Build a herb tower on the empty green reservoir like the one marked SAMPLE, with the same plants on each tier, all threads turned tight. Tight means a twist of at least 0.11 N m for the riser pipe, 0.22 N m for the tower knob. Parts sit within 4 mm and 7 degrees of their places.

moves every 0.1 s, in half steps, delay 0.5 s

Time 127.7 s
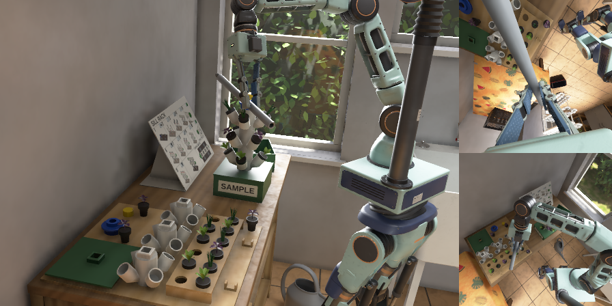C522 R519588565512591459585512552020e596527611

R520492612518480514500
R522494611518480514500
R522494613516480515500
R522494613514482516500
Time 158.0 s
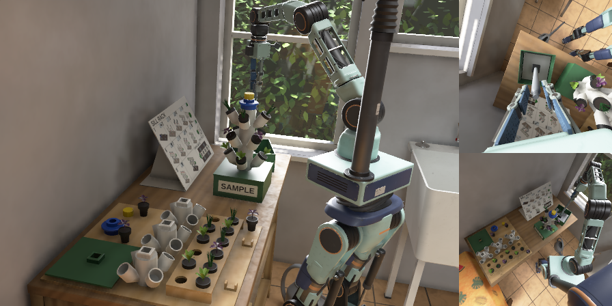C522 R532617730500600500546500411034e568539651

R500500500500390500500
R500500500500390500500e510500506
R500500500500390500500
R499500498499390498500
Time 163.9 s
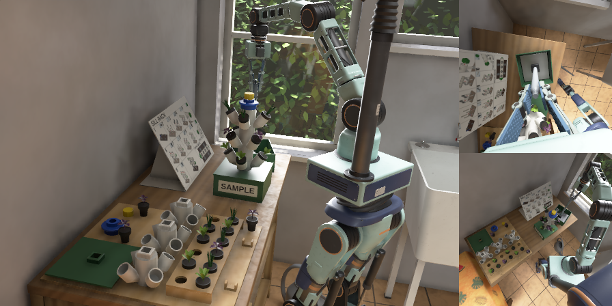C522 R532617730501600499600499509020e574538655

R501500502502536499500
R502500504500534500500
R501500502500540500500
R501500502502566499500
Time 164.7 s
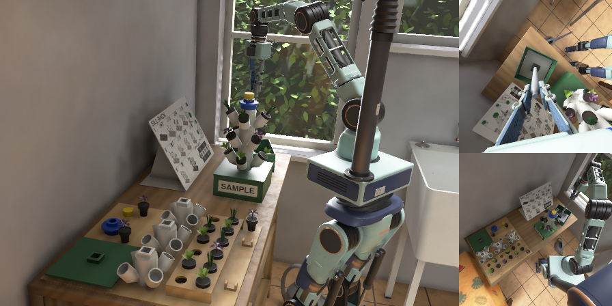C522 R532617730500600499566499425020e569539652

R503500501502612499500
R503500501502610499500
R503500501502602499500
R501500502502562499500
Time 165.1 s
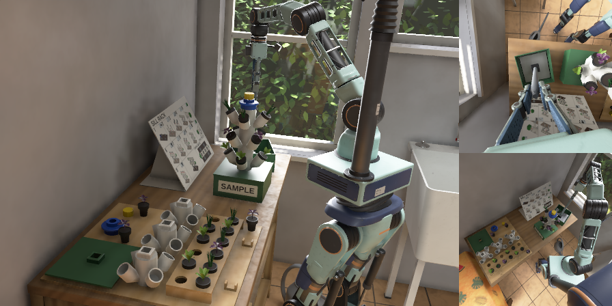C522 R531617730500600499502499400020e566540650

R500500500502522499500
hold
hold
R501500502500500500514
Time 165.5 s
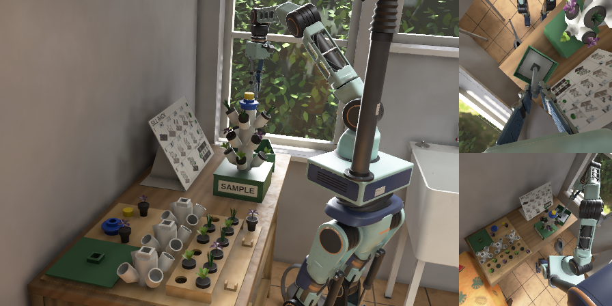C522 R532617730500600499435499424020e562542649

hold
R500500500
hold
R499500498502492499500
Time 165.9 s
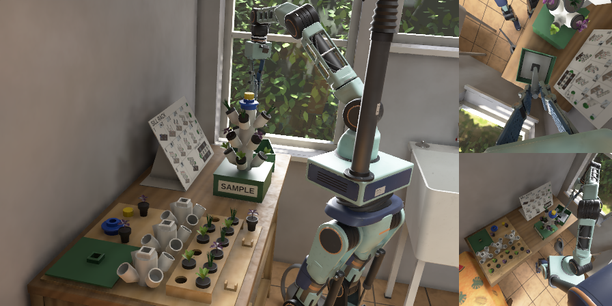C522 R532617730500600500416500445020e561543648

R500500500500454500500
R500500500499412498500
R500500500500394500500
R500500500500388500500e516492506
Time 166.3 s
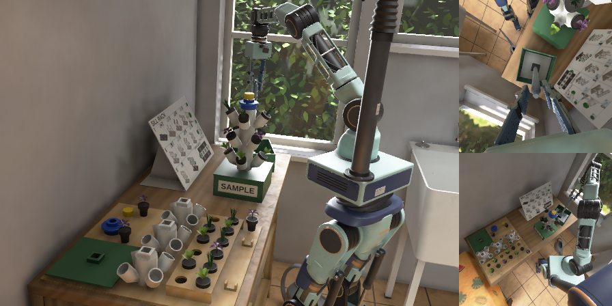C522 R532617731500600500416500445034e561543648

R502500499500390500500
R500500500500390500500
R500498500500388500500
R500498500500390500500
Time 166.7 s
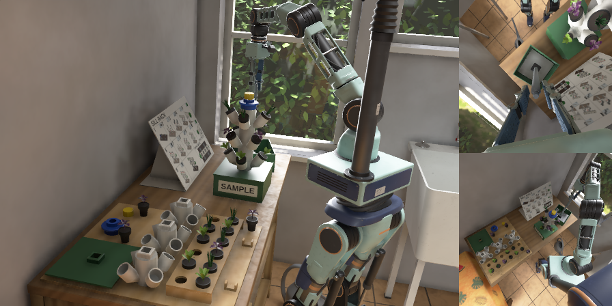C522 R532617731500600500439500421034e562542649

R500500500500388500500
R500500500500388500500
R500500500500390500500
R500500500500388500500
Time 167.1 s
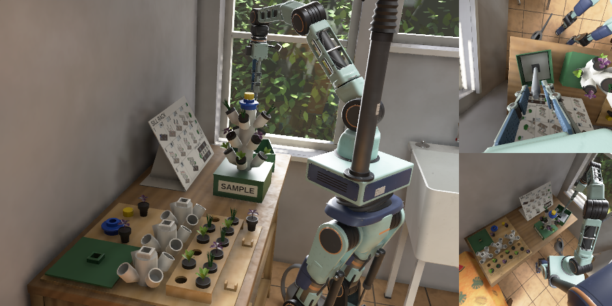C522 R532617730500600500518500402034e566540650

R500500500499390498500
R499500498499392498500
R497502499500390500500
R500500500500390500500
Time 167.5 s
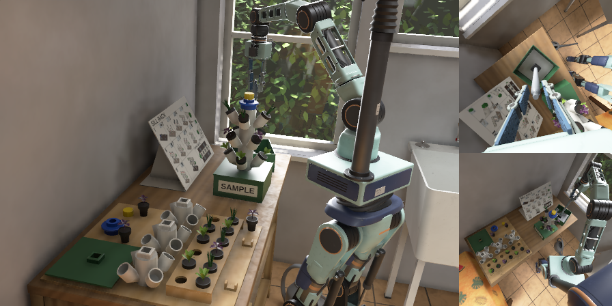C522 R532617730500600500590500457034e571539652

R501500502500390500500
R500500500500390500500
R500500500500388500500
R500498500500390500500
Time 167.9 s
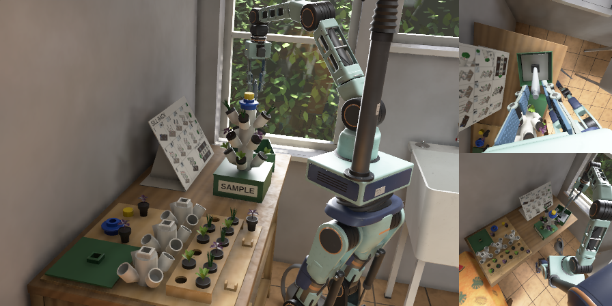C522 R532617730501600500593499537034e574538655

R500500500500390500500
R500500500500388500500
R500500500500390500500
R500500500500398500500
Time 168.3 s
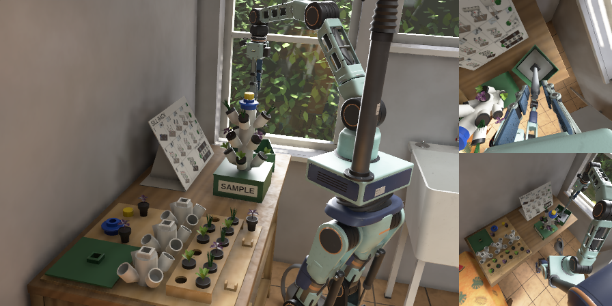C522 R532617730501600500534500594034e578538657

R500500500500438500500
R500500500500476500500
hold
hold
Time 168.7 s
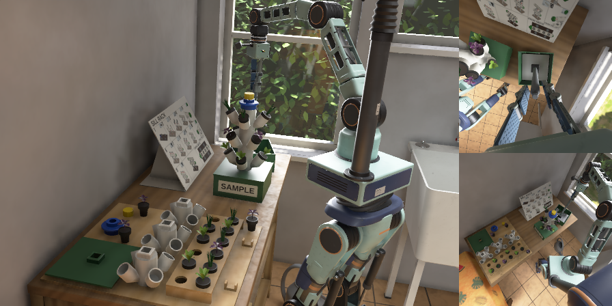C522 R532617730500600500463500593034e582538659

hold
hold
R502500499500500500480
hold
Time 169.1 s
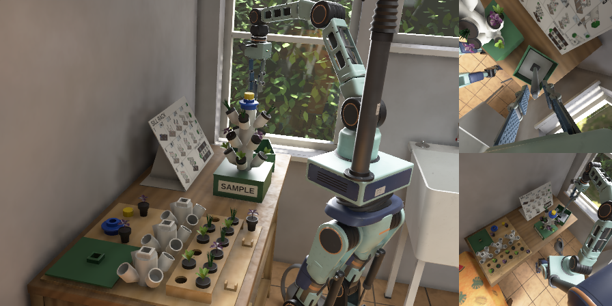C522 R532617730500600500423500564034e584538661

hold
hold
hold
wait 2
R500500500500502500490
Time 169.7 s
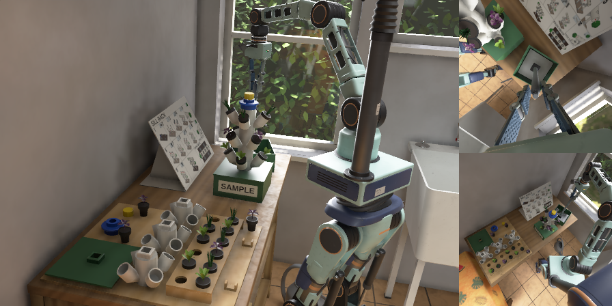C522 R532617730500600500423500564021e584538660

hold
R500500500500500500500
hold
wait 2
R500500500500546500500e487500491
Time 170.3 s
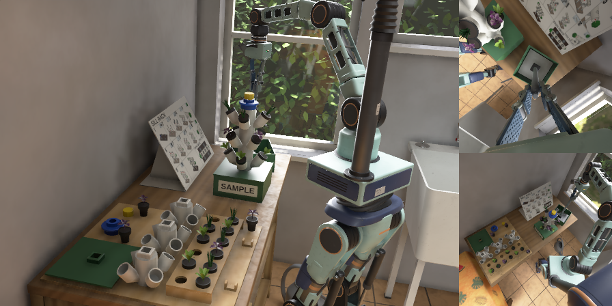C522 R532617730500600500424500565020e584538660

R500500500500592500500
R500500500500610500500
R500500500500610500500
R500500500500610500500
R500500500500610500500
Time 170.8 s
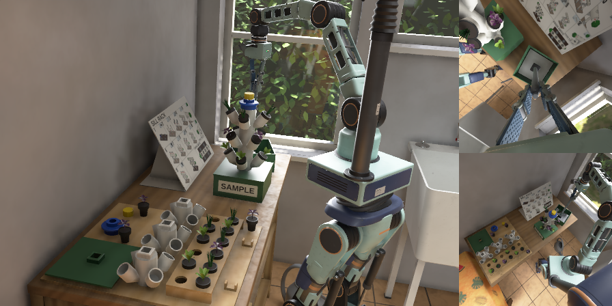C522 R532617730500600500426500567019e584538660

R500500500500610500500
R500500500500602500500
R501500502500566500500
hold
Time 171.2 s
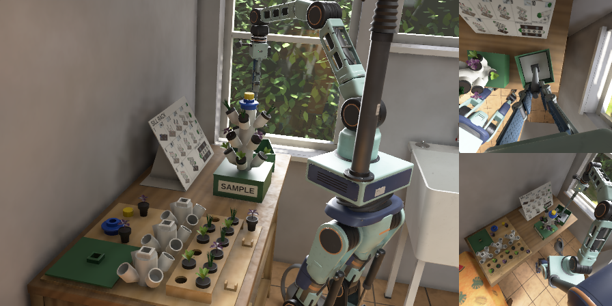C522 R532617730500600500498500600019e580537658

R501500502500504500500
hold
R501500502500502500534
hold
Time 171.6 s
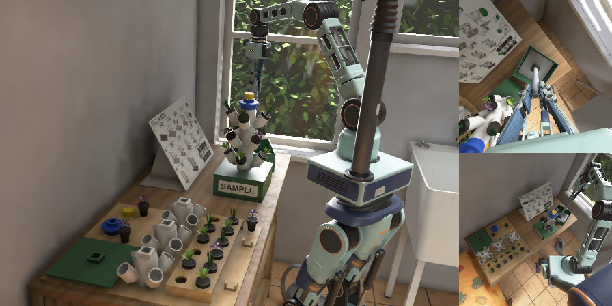C522 R532617730500600500568500574019e577537656

hold
hold
hold
hold
hold
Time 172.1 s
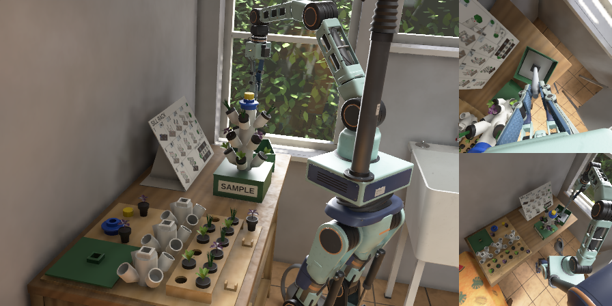C522 R532617730500600500571500571020e576538656

hold
R499470498
R497440499
R486426493
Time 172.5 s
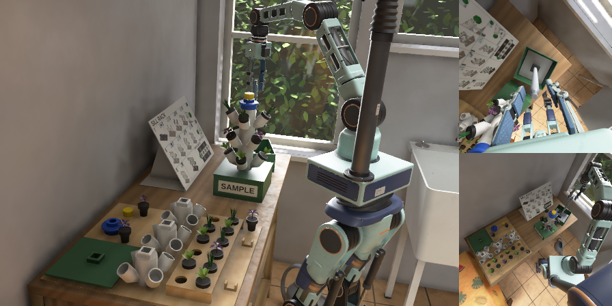C522 R532617731500600500571500570054e576538656

R470432488501500502500
R439458474504502505500
R415486461508502507500
R402504451511502508500
R406512447511504508500
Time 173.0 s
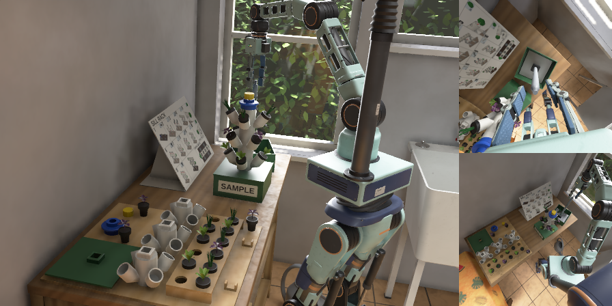C522 R532610730500600500571500570054e577537655

R407518444509504509500
R409520443510502511500
R411524443511502510500
R415522443511504510500
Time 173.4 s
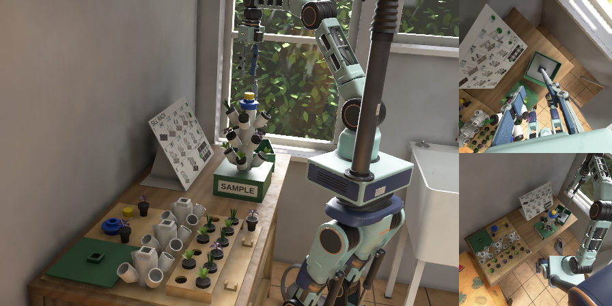C522 R520601725497600503572500570054e574537652

R427520448509504509500
R444518460508502507500
R471510481
R490502494
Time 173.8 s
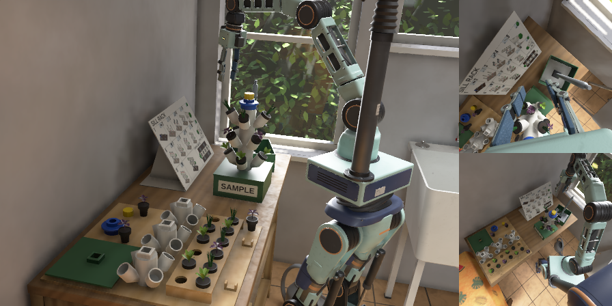C522 R499604713491599511574499568054e569536645

hold
hold
hold
hold
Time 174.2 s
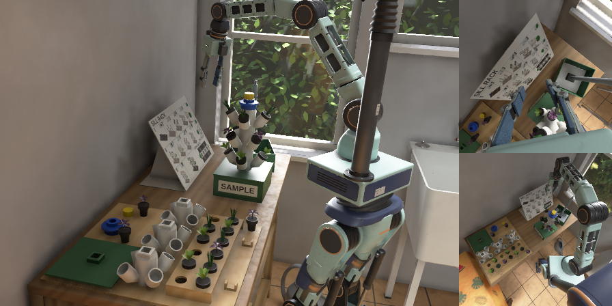C522 R484609703486597519575498566054e565535638

R500500500 B499500504
B498502514
B496505529
B494508544
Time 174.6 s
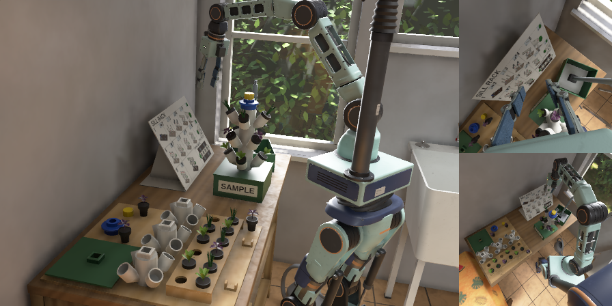C522 R482609702485597519575499566054e564535637

B492510557
B491511566
B490512569
B490512571
B491511568
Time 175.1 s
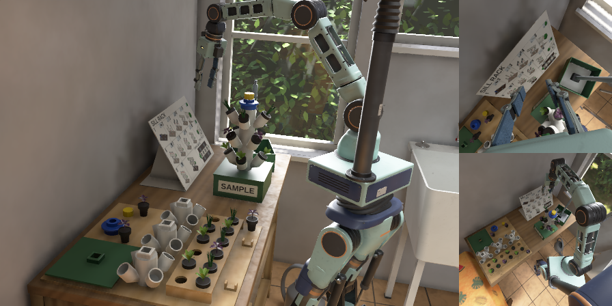C522 R478609695484597518572499569054e563535634

B492510562
B493509551
B495507539
B497504525
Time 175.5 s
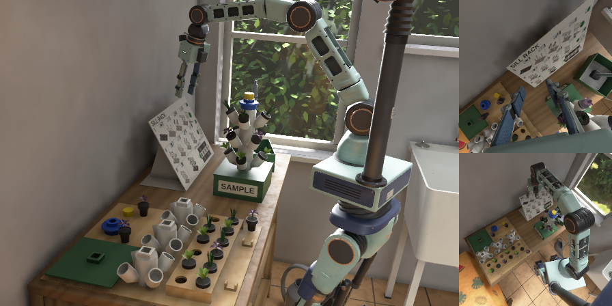C522 R462609661481597515558499581054e557535617

B499502511
B500503513
B502506528
B503510546
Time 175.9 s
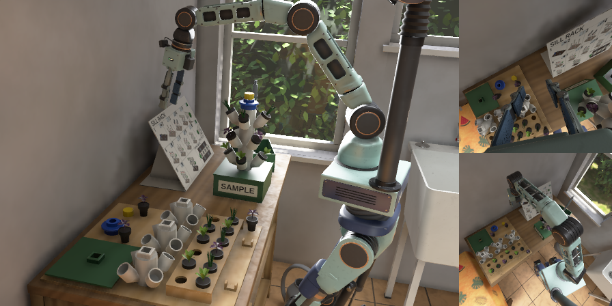C522 R453609626479597512542498591054e554535600

B503512555
B503512552
B502509541
B501505522
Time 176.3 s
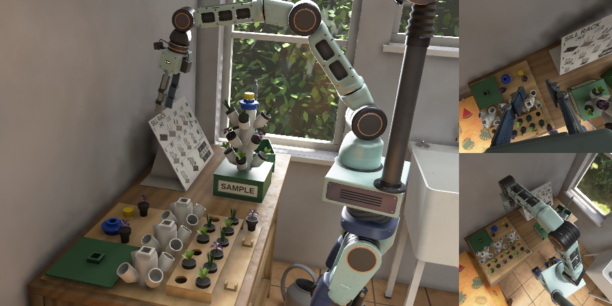C522 R452609615478597510537499593054e554535595

hold
hold
hold
hold
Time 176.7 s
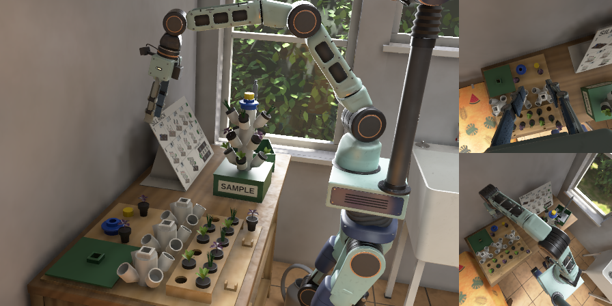C522 R447609586477597507522499597054e551535582

R499504496
R493524484501500504500
R487548466501502506500
R483566449502502509500
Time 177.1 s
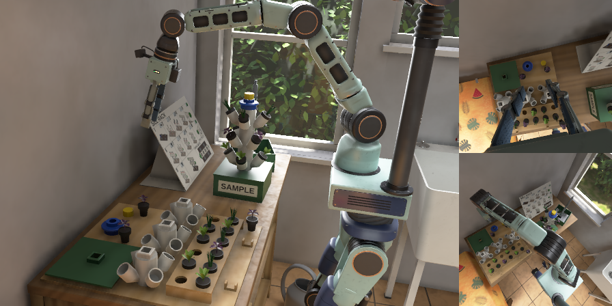C522 R446609579476597506519498598054e550535579

R480576442502502511500
R479580440501500513500
R478578442501500513500
R479578440502502511500
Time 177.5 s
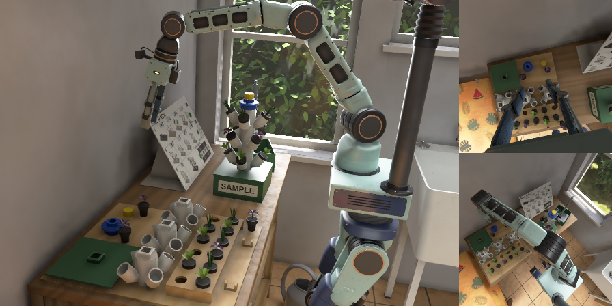C522 R446611578475597506519499598054e550535578

R479580438504502511500
R479580440503502513500
R481582438501502513500
R479580440501502513500
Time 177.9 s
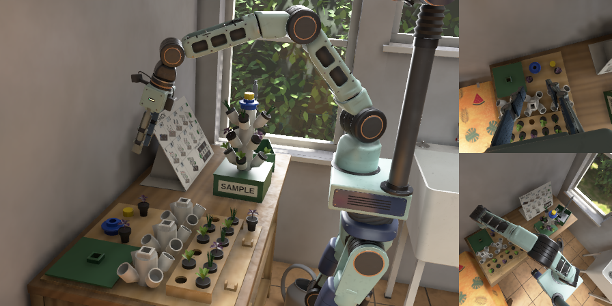C522 R441627566468595508520499598054e548539572

R479578440501502513500
R479580440501500513500
R479580440503500513500
R479580440503502513500
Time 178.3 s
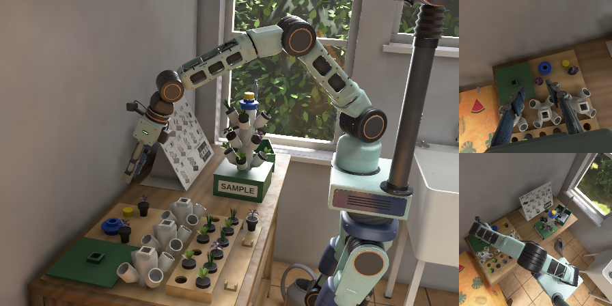C522 R437645553461591510522498598054e543546562

R480576442502502511500
R483566449502500511500
R486550464502500509500
R493526478
